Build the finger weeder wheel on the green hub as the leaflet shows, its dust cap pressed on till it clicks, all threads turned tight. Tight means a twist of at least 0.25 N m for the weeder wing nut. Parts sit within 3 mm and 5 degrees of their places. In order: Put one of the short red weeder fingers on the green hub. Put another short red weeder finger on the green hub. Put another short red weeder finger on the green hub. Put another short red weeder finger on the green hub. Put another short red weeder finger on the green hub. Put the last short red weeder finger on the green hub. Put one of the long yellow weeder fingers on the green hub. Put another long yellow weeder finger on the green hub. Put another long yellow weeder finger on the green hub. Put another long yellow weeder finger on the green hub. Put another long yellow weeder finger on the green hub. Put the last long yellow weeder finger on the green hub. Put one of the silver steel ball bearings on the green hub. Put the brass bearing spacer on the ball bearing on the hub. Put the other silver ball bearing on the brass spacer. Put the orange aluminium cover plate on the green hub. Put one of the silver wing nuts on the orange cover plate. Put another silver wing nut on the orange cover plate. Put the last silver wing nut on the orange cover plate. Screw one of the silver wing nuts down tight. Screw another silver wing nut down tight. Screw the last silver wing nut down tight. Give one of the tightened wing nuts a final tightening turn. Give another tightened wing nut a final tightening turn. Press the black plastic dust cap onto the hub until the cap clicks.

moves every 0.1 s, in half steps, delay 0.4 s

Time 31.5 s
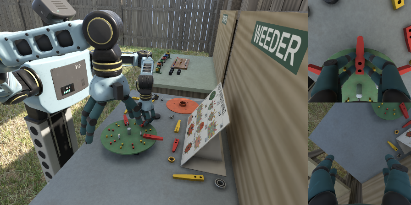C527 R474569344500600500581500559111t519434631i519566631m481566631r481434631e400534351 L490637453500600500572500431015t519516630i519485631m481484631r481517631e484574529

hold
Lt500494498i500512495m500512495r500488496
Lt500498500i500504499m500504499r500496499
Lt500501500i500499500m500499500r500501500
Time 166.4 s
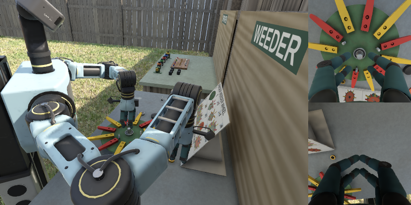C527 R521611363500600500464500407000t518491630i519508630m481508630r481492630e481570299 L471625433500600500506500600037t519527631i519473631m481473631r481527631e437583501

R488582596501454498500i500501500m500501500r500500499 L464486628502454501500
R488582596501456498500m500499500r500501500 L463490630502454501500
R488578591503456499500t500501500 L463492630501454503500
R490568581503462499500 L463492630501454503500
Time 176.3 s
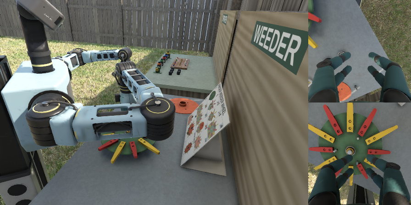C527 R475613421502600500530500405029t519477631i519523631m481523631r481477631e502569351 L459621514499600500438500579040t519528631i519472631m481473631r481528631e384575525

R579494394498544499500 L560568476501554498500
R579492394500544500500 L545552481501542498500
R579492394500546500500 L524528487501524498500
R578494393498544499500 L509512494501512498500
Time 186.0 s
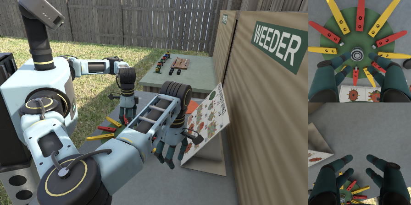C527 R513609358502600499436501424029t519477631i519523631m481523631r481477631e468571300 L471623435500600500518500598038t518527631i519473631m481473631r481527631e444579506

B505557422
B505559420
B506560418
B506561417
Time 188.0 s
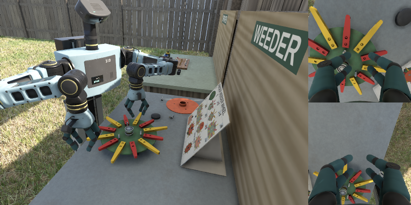C527 R440609373500600498400501509029t519477631i519523631m481523631r481477631e365571379 L479623452500600500591500542038t518527631i519473631m481473631r481527631e522579514

hold
hold
R492498486500504500500 L501476506t500508500i500492500m500492500r500508500
R481498465500510500500 L505456510e504468505
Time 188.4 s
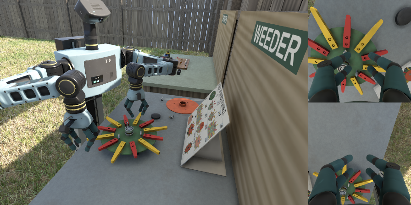C527 R440609373501600498400501509029t519477631i519523631m481523631r481477631e365571379 L479623452500600500591500542038t518527631i519473631m481473631r481527631e522579514

R469498436500518500500 L527460536500496500500e518458544
R461498422500524500500 L550482564500494500500
R465498427498522499500 L570506585500490500500
R472498443498518499500 L578522595500490500500
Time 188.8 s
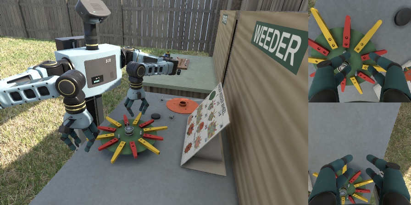C527 R439609372500600498401501510029t519477631i519523631m481523631r481477631e365571379 L479621452500600500591500542044t518531631i519471631m481470631r481529631e522579514

R483498466 L580530596500490500500
L580532596502490501500
L580532596503490499500
L580532596503490499500
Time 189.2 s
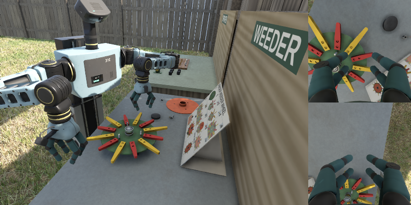C527 R433609358501600498403501523029t519477631i519523631m481523631r481477631e361570381 L488618463500600499589500546053t518535631i519466631m481465631r481534631e526574526

L580532596501490498500
L577532596501490498500
L578532595501490498500
R499498502 L578532595501490498500
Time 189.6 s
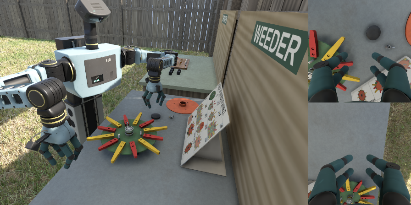C527 R432609355501600498403501526029t519477631i519523631m481523631r481477631e360570381 L504624481500600499585501552054t518535631i519466631m481465631r481534631e525576555

L578532595503490499500
L578532595503490499500
L578532595501490498500
L578532595501490498500
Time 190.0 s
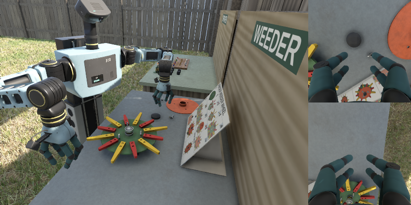C527 R432609355501600498403501526029t519477631i519523631m481523631r481477631e361570381 L518630498500600499582501557054t518535631i519466631m481465631r481534631e516575575

L578530595501490498500
L579530593500490500500
L577530592500490500500
L576530591501490498500e483500516
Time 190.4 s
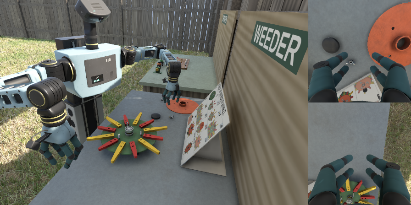C527 R432609355501600498403501526029t519477631i519523631m481523631r481477631e361570381 L531635513500600500579501561054t518535631i519466631m481465631r481534631e509573585

L564526579501492498500e489502510
L549520561501494498500e496504507
L527510536501496498500
L512504515
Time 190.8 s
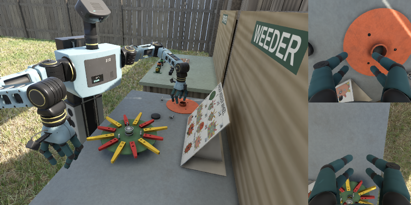C527 R432609355501600498403501526029t519477631i519523631m481523631r481477631e361570381 L545641530499600499575501566054t518535631i519466631m481465631r481534631e503571591

hold
hold
hold
hold
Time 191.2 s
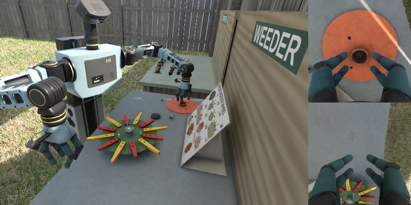C527 R432609355501600498403501526029t519477631i519523631m481523631r481477631e361571381 L554645540499600500573501569054t518535631i519466631m481465631r481534631e501571592

hold
L497498498
hold
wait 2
L497516501
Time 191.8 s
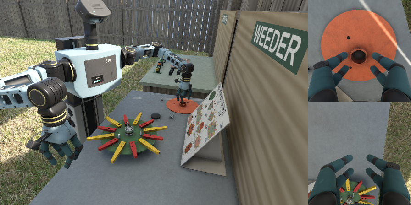C527 R432609355501600498403501526029t519477631i519523631m481523631r481477631e361571381 L554645540500600500572500569054t518535631i519466631m481465631r481534631e501571592

L497532501t500495500i500505500m500505500r500495500
L497542501
L499540502i500505500r500495500
L499528502t500495500i500505500m500505500r500495500
Li500505500m500504500r500495500
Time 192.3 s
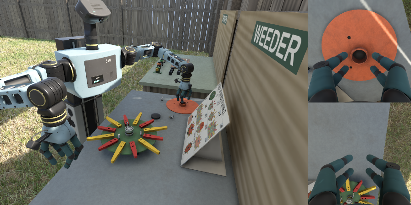C527 R432609355501600498403501526029t519477631i519523631m481523631r481477631e361571381 L554645539500600500572500569054t518535631i519466631m481465631r481534631e501571592

Lt500496500i500505500m500505500r500495500
Lt500496500i500501500m500504500r500495500
Lt500501500i500499500m500501500r500499500
L498494499t500491498i500515496m500514497r500485496
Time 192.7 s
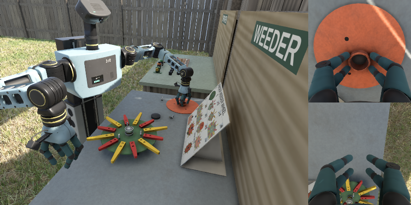C527 R432609355501600498403501526029t519477631i519523631m481523631r481477631e361571381 L554652539500600500572500569044t518530631i519470631m481470631r481530631e502573591

L497472498t500481494i500531488m500529489r500471488
L491450492500502500500t500480493i500532487m500531488r500469487
L472434466500510500500t500480493i500532486m500530487r500469486
L449430438500516500500t500478492i500535484m500533485r500466484
L431438413500524500500t500476491i500538481m500536482r500463481
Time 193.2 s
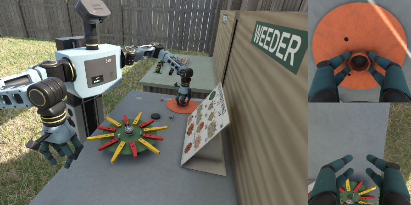C527 R432609355501600498403501526029t519477631i519523631m481523631r481477631e361571381 L554653539500600500572500569038t518527631i519473631m481473631r481526631e503573591

L423448404500526500500
L419458399500528500500
L419460399499528502500
L419460399499528502500
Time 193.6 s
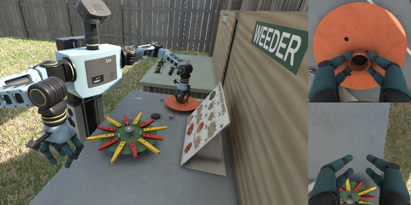C527 R432609356501600498403501526029t519477631i519523631m481523631r481477631e361571381 L550643534500600500576500565034t519524630i519475631m481476631r481524631e502571592

L419460399499528502500e556516436
L419460399498528499500e557510427
L419460399498528499500
L419464399499526502500
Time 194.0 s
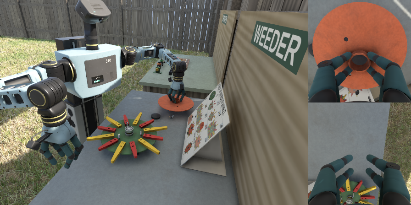C527 R432609355501600498403501526029t519477631i519523631m481523631r481477631e361571381 L534635514500600500587500550033t520524630i519475631m481476631r481523631e509574585

L419466399499528502500
L419472399499528502500
L419474399499528502500
L417480398499528502500
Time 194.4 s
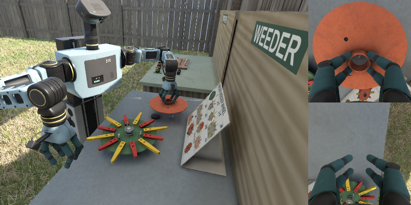C527 R432609355501600498403501526029t519477631i519523631m481523631r481477631e361571381 L522629498501600500593499536033t520524630i519475631m481476631r481523631e517576575

L417486398497528501500e513502365
L416492397497528501500e500498362
L417496398497528501500t498477491i501539481m501535482r501464482e491498370
L417502398497528501500i501539481m501535482r501464482e477500369
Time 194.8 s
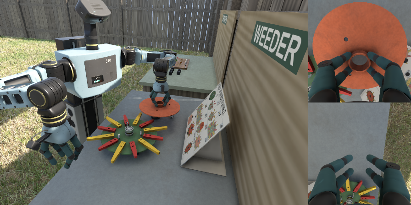C527 R432609355501600498403501526029t519477631i519523631m481523631r481477631e361571381 L506623477500600501598500518033t520524630i519475631m481476631r481523631e526578547

L419508399497528501500i501538481m501535482r501464482
L419514399497528501500i501538481m501535482r501464482
L421518402497528501500i501538481m501535482r501464482
L432516416497524501500i501538481m501535482r501464482
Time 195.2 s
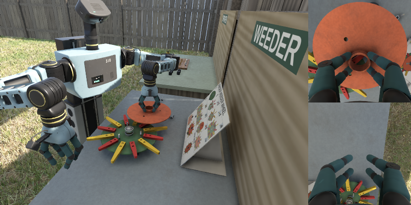C527 R432609355501600498403501526029t519477631i519523631m481523631r481477631e361571381 L493622461500600501600500503033t520524630i519475631m481476631r481523631e526578529

L446512434498518499500i501538481m501535482r501464482
L469506462497510501500i501538481m501535482r501464482
L486502484497506501500i502538481m502536482r502464482
L498498499i502538481m502536482r502464482
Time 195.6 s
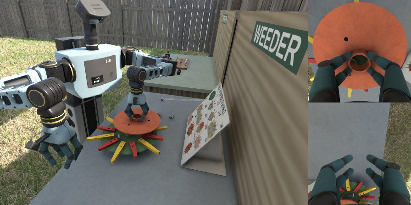C527 R432609355501600498403501526029t519477631i519523631m481523631r481477631e361571381 L478625442500600501599500485033t519524630i519475631m481476631r481523631e519579506

Li502538481m502535482r502464482
Li502538481m502535482r502464482
Li502538481m502535482r502464482
Li502538481m502536482r502464482
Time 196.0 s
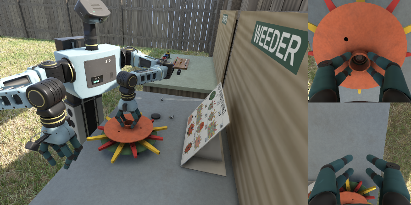C527 R432609355501600498403501526029t519477631i519523631m481523631r481477631e361571381 L471627433500600500597500476033t519524630i519475631m481476631r481523631e513579497

L501496506i502538481m502536482r502464482
Li502538481m502536482r502464482
Li502538481m502536482r502464482
Li502538481m502536482r502464482
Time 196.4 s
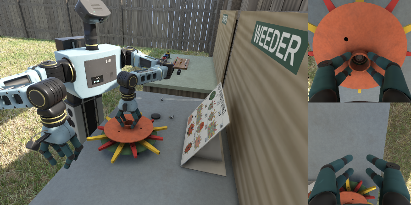C527 R432609355501600498403501526029t519477631i519523631m481523631r481477631e361571381 L471627433500600500597500476033t519524630i519475631m481476631r481523631e513579497

Li502538481m502536482r502464482
Li502538481m502536482r502464482
Li502538481m502536482r502464482
L501500503i502538481m502536482r502464482
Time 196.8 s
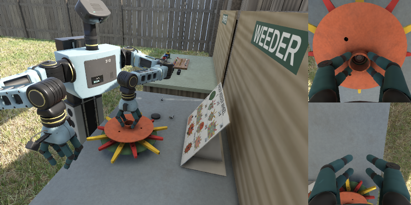C527 R432609355501600498403501526029t519477631i519523631m481523631r481477631e361571381 L471627433500600500597500476033t519524630i519475631m481476631r481523631e513579497

L499506502500502500500i502538481m502536482r502464482
L499514502500504500500i502538481m502536482r502464482
L498520503i502538481m502536482r502464482
L498524503i502538481m502536482r502464482
L498528503i502538481m502536482r502464482
L499524502i502538481m502536482r502464482
Li502538480m503536481r503464481
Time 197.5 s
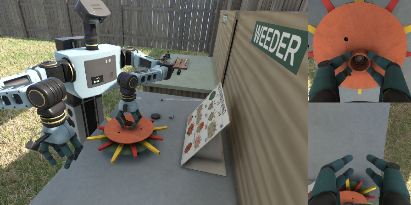C527 R432609355501600498403501526029t519477631i519523631m481523631r481477631e361571381 L471629433500600500597500475033t519524630i519475631m481476631r481523631e513580497

Li503538480m503536481r503464481
Li503538481m503536482r503464482
Li503538481m503536482r503464482
Li503538481m503536482r503464482
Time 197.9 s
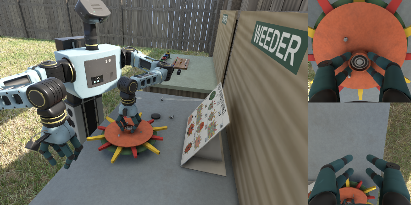C527 R432609355501600498403501526029t519477631i519523631m481523631r481477631e361571381 L471634433500600500597500474033t519524630i519475631m481476631r481523631e513582497

L500500504t499488496i502521493m502519493r502480493
Lt500501500i500500499m500500499r500500499
Lt500502500i500498500m500498500r500502500
Lt500504500i500496500m500496500r500504500
Lt500506500i500494500m500493500r500507500
Lt499507500i500493500m500492500r500507500
Lt499504500i500496500r500506500
Lt499502501m500497501r500503501
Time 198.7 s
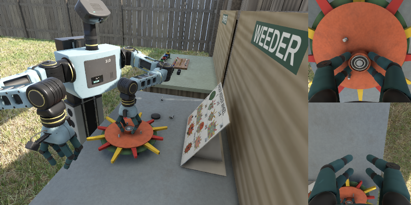C527 R432609355501600498403501526029t519477631i519523631m481523631r481477631e361571381 L471635433500600500597500474038t520527630i519473631m481474630r481526631e513582498

L501486503m500500501
L502462504
L517450522500506500500t500489500i500511500m500512500r500488500
L544454551500516500500t500488500m500512500
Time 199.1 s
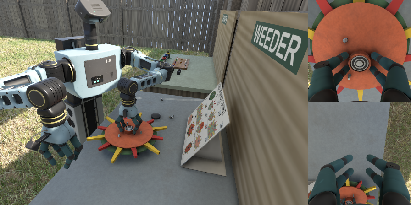C527 R432609355501600498403501526029t519477631i519523631m481523631r481477631e361571381 L471635433500600500597500474050t519533630i519467631m481467631r481533631e513582498

L570470578500526500500t500488500i500512501m500513500r500487500
L584488592500530500500t500498500i500502500m500503499r500497499
L589504597502532501500t500492498i500511497m500512496r500487496
L589514597503532499500t500496500i500505500m500504500r500495500
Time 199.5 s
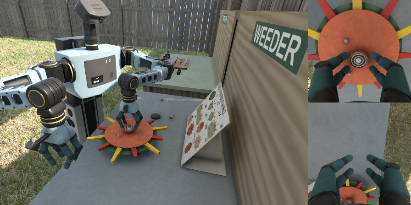C527 R432609355501600498403501526029t519477631i519523631m481523631r481477631e361571381 L473629435500600500596500472042t519529631i519471631m481471631r481529632e514580498

L589522597503532499500t500492498i500512497m500512497r500488497
L586528597501530498500t500485494i500523490m500523490r500478490
L586532597501530498500t500497499i500505499m500505499r500495499
L586534597503530499500t500504502i500494503m500493503r500507503
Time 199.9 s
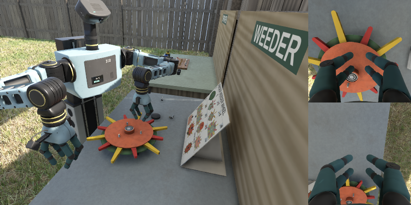C527 R432609355501600498403501526029t519477631i519523631m481523631r481477631e361571381 L488627450499600499589500455023t519519630i519480630m481482630r481518630e523579515

L587536596503532499500
L586538593501530498500
L584538592501530498500t500502501
L584538592501530498500
